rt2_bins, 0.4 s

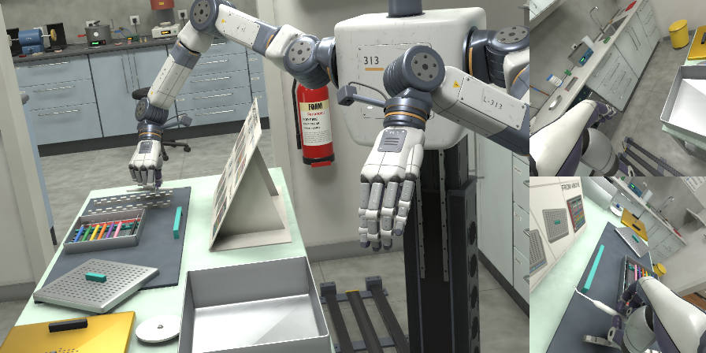R 143 -686 66, 0 0 -100, 93 36 0, 0, tips 18 35 106, 19 54 108, 7 44 67, -10 41 60, -22 40 54. L 614 165 248, 0 0 -100, -100 0 0, 96, tips 15 12 123, 21 -106 124, 4 -106 125, -13 -107 122, -28 -104 102. Base. Camera 1487 538 631, -80 -52 -30, -51 85 -11

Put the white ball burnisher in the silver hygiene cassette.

0 148 131 128 128 128 185 254 128 128 128 128 128 128 128 128 128 128 128 128 128 128 128 128 128 128 128 128 128 0 128 128 128 128 128 128 128 128 128 128 128 128 128 128 128 128 128 128
